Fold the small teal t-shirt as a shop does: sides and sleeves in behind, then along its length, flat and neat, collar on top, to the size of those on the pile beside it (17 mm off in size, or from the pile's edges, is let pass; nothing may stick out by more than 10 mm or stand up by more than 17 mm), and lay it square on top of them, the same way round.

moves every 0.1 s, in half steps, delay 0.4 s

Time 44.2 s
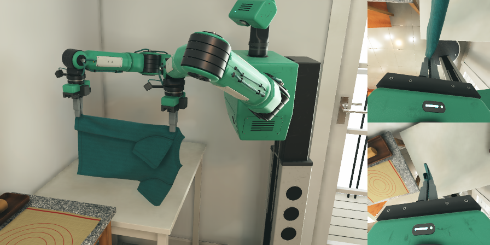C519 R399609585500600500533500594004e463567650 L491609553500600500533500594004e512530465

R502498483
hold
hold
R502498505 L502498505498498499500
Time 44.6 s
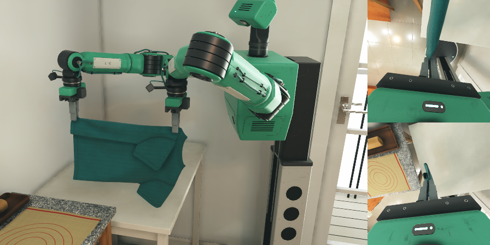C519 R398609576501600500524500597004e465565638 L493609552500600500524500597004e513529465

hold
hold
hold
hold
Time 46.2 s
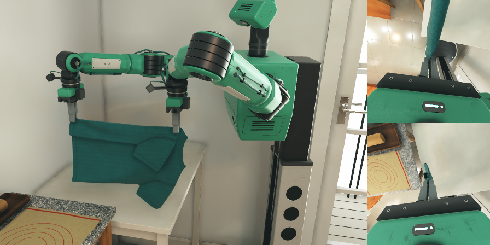C519 R398609574500600500523500597004e465565638 L493609552500600500522500598004e513529465

hold
hold
hold
hold
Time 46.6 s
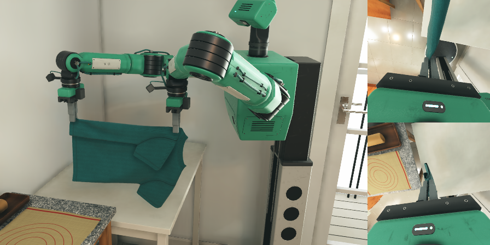C519 R398609574500600500523500597004e465565638 L493609552500600500522500598004e513529465

hold
hold
hold
R504508506 L504508506
R505518512 L503520511
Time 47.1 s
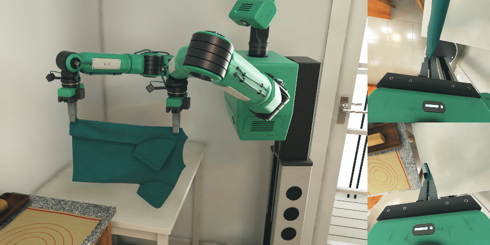C519 R398609574500600500523500597004e465565638 L493609552500600500522500598004e513529465

R505528516 L505528516499500502500
R504530518 L504530518e474502520
R507534522497498501500 L507534522e468502527
R510536525 L508536524497500501500e462504530
R509540531497500501500 L510540530e455508540
R509542536 L510542534497500501500e450508549
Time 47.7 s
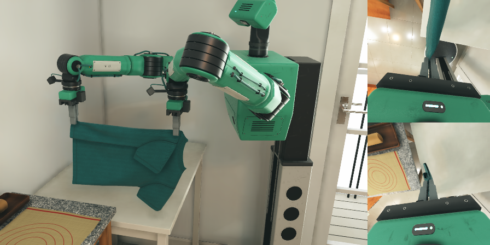C519 R398614576500600500523500597004e464569642 L494614554500600499522501597004e508530468

R510544541496500500500 L510546541497500501500
R514546548496500500500 L510548546497500501500
R515550555496500500500 L511548553496500503500
R513550558495500502500 L513550558495500502500
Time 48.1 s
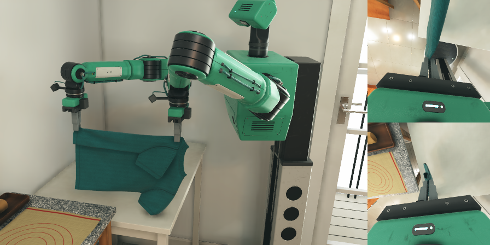C519 R399621580499600499522501598004e463573649 L495621558499600498522502597004e502530474

R515552564495500502500 L516554562495500502500
R516554566495500502500 L517556565495498502500e440530604
R517556567495500502500 L517556567495500502500e447534608
R517558567493500501500 L517556567495500502500e454540607
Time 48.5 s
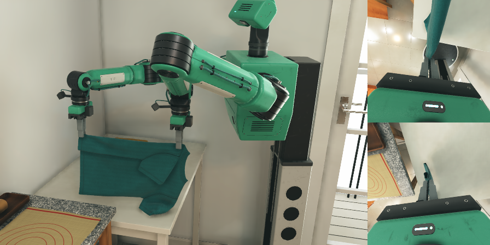C519 R402633591499600496522504597004e463582666 L497633569499600495523505597004e486534494

R516558569493500501500 L517558567495500502500e462548606
R516560566493500501500 L516560566494500504500e468552607
R517562565493500501500 L515562564494500504500e477556603
R516564562493500501500 L516564562494500504500e484560597
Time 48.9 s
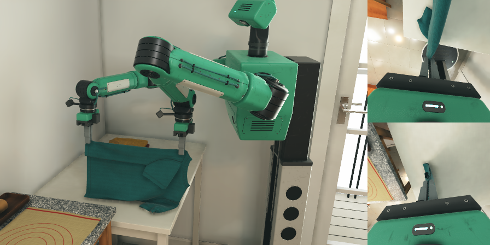C519 R404643603498600492522508597004e465587679 L500643581498600492522509597004e477538511

R516566562492500503500 L516566562493500501500e491562597
R516564562492500503500 L516566562493500501500
R516564562492500503500 L515564559494500504500e499580573
R515562559492500503500 L516562557494500504500e498612548
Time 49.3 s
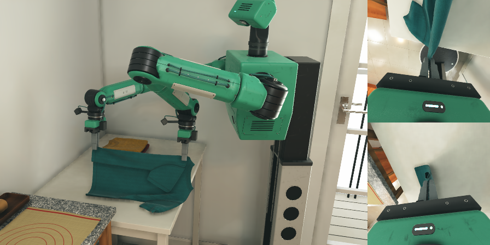C519 R408658619497599486522514596004e472597697 L503658597497599486522514596004e470552539

R515558555492500503500 L515560555492500503500e503628533
R514554552493500501500 L514556552492500503500e511624528
R515550550493500501500 L515550550494500504500e518614527
R511542548494500504500 L513542549495500502500e523602525
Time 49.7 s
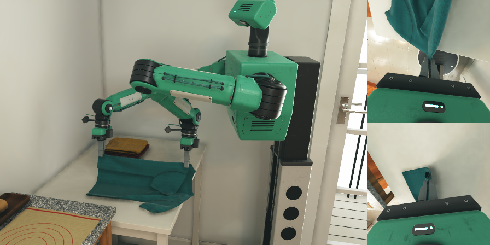C519 R411673632495598480522520595004e479604708 L506672610495598480522520595004e469569556

R511534544494500504500 L511538544495502502500e526588524
R511530539493500501500 L512532538494502504500e528576525
R509526536493500501500 L511528535494500504500e528566525
R509524531495500502500 L510524532495500502500e528560523
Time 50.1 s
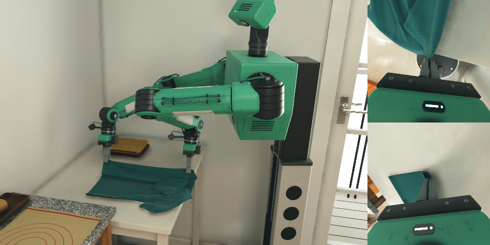C519 R414684643494597475522526594004e486609716 L509683621494597475521526594004e473594562

R509520527495500502500 L508520529495500502500e528554519
R508516524495500502500 L508516524495500502500e525538522
R507512522 L507514522e520526522
R506510519497500501500 L507510517497500501500e516522517
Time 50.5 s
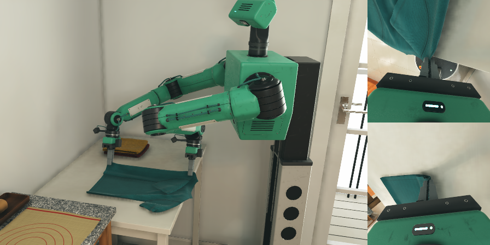C519 R415690651493595471521530593004e490611720 L511690629493595471521530593004e477605566

R504504509 L504504509e511516510
hold
R501496498
hold
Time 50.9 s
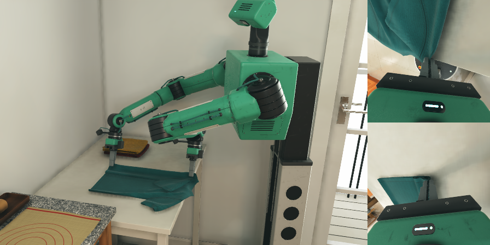C519 R417694657492594468521533592004e494612724 L512694635492594467521534592004e483615571

hold
hold
R502498496 L501500498
R501498494 L500500496
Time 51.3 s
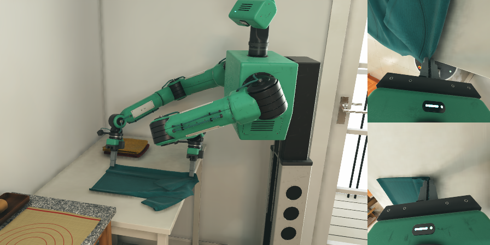C519 R417695658492594467521534592004e495613724 L512694636492594467521534592004e484616571

hold
hold
hold
hold
hold
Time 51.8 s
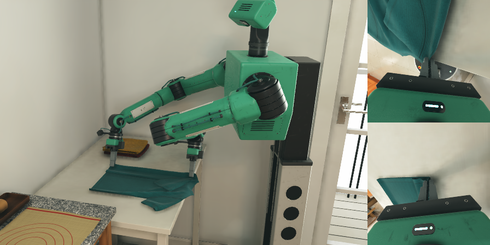C519 R417695658492594467521534592004e494613724 L512695636492594467521534592004e483616571

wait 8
R502496501500500500514 L503498499499500502514
R503494504500500500520 L504496502499500502520
R504490509 L504492509
R505488512 L506488514
R504490509 Le508514502
L503496504e513532488
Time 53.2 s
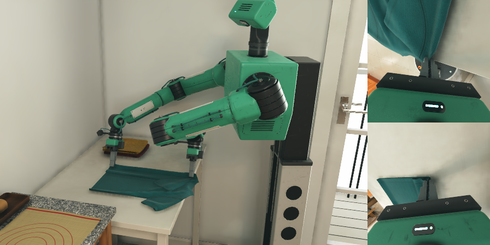C519 R417695658493594467521534592022e495613724 L512695636492594466521535592016e484616572

Le516542481
R503488504499500502503 L503490504500500500503
R505474516499500502504 L507476517500500500505
R506464519502500501500 L508464520503500499500
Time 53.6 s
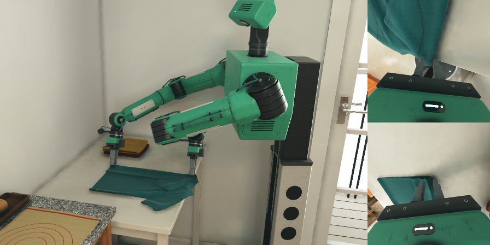C519 R417693660492594467521534592024e495612725 L513693638492594466521535591024e485619572

R505466512505500498503 L506462510505500498503
R503468499505500498500 L501462498507500499500
R501468494508500497504 L499460493509500500504
R500462496508500497500 L499458493510500498500
